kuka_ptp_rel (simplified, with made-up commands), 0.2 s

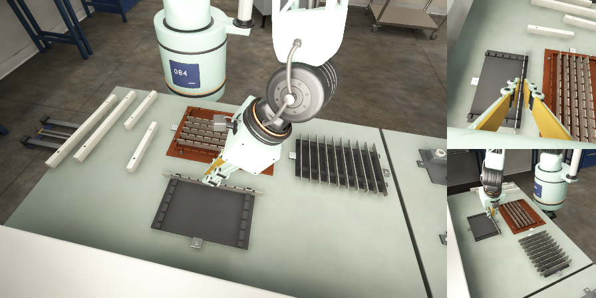R joints -33 44 115 -34 40 -28, 615 233 69, 0 -42 -91, -100 0 0, 13. Torso joints 198. Camera 909 310 581, -60 -10 -79, -20 98 3

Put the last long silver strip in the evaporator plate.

PTP_REL {A1 0.00, A2 0.53, A3 -0.07, A4 -0.30, A5 -0.36, A6 0.38}
